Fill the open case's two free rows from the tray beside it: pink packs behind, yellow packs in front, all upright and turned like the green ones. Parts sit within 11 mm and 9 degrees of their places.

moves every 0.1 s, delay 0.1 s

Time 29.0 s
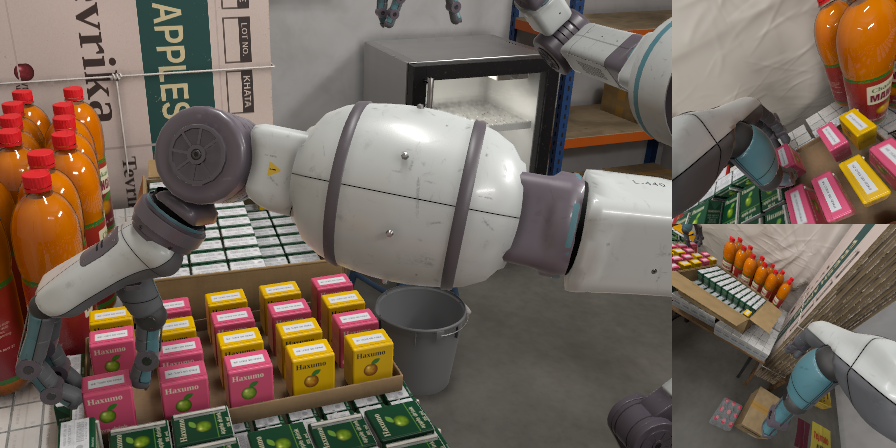C524 R545553609500600500404500473119t521486652i530630654m506630655e635575668 L445606390497600500595502531042t521476653i533414654m509414655e584565377

L502461502
L508462511499500501500e505479497
L516471522499500502500
L524482532499501502500
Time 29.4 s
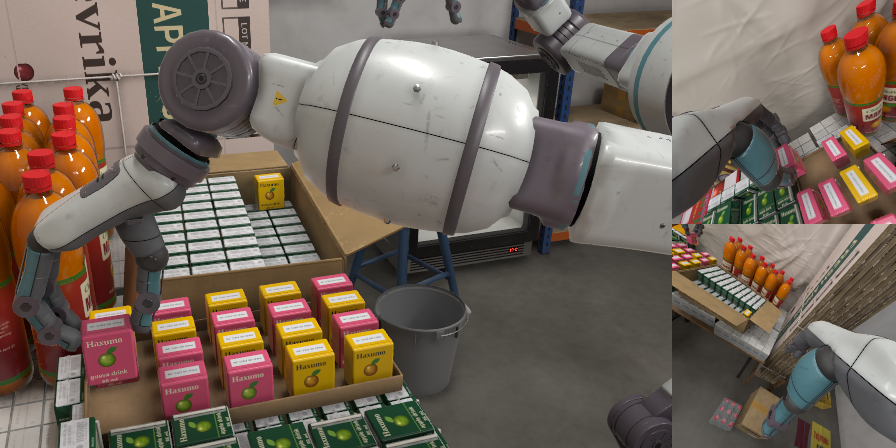C524 R545553609500600500404500473119t521486652i530630654m506630655e635575668 L447591394496600499595504531042t521476653i533414654m509414655e585558377

L529492540500501502500
L529498544500501502500e512498486
L527501547500501502500e508497491
L524501549499501502500e502497498
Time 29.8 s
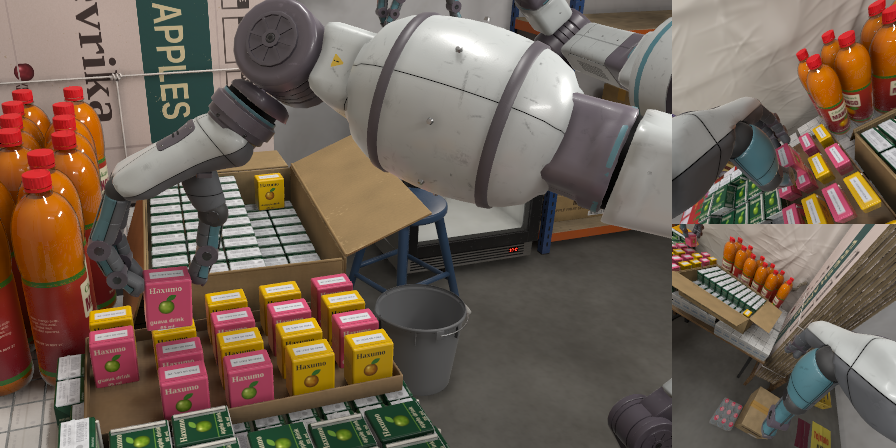C524 R545553609500600500404500473119t521486652i530630654m506630655e636575668 L459587410492600498595509529042t521476653i533414654m509414655e591556370

L521502550499500502500e499498502
L515498552500500502500e492496510
L511501552500501501500e488497515
L506500553500501501500e485495520
